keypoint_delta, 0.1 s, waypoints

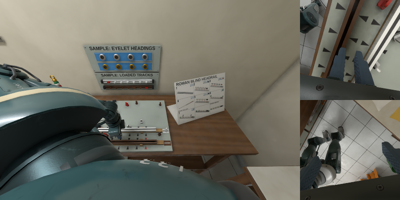R 405 125 -112, 0 100 0, 77 0 -64, 110. L -172 526 280, 0 100 0, -17 0 99, 17. Base. Head 40 43. Camera 617, 0 68 73, 100 0 0

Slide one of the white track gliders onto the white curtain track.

R500500500500499501500501501 L507497524490499497509499503 B500500500 E500500
